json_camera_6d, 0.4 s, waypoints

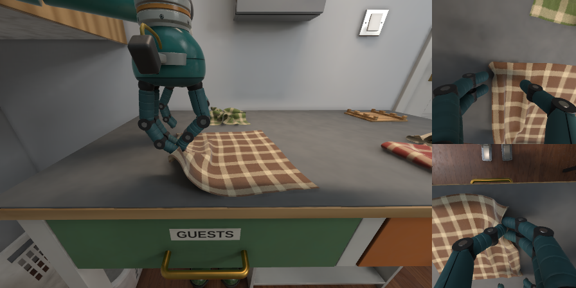R -60 -1 245, -1 91 42, -100 1 -4, 0, tips 0 -4 142, 12 5 145, -12 6 145. L -83 -63 416, 0 90 43, 99 -5 11, 49, tips 0 34 145, 12 -32 147, -12 -32 146. Base. Head 0 25. Camera 345, 0 -91 -42
{"right": {"position": [-0.060, -0.001, 0.245], "rotation": [0.037, 0.424, -0.905, -0.999, 0.011, -0.035], "gripper": 0.000, "thumb": [0.000, -0.004, 0.142], "index": [0.012, 0.005, 0.145], "middle": [-0.012, 0.006, 0.145]}, "left": {"position": [-0.083, -0.063, 0.416], "rotation": [-0.117, -0.425, 0.898, 0.993, -0.049, 0.106], "gripper": 0.049, "thumb": [0.000, 0.034, 0.145], "index": [0.012, -0.032, 0.147], "middle": [-0.012, -0.032, 0.146]}, "base": [0.000, 0.000, 0.000], "head": [0.000, 0.436]}

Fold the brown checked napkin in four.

{"right": {"position": [-0.060, -0.001, 0.245], "rotation": [0.037, 0.424, -0.905, -0.999, 0.011, -0.035], "gripper": 0.000, "thumb": [0.000, 0.012, 0.132], "index": [0.012, -0.008, 0.138], "middle": [-0.012, -0.008, 0.137]}, "left": {"position": [-0.085, -0.055, 0.417], "rotation": [-0.137, -0.424, 0.895, 0.991, -0.058, 0.124], "gripper": 0.048, "thumb": [0.000, 0.034, 0.145], "index": [0.012, -0.032, 0.147], "middle": [-0.012, -0.033, 0.146]}, "base": [0.000, 0.000, 0.000], "head": [0.001, 0.435]}
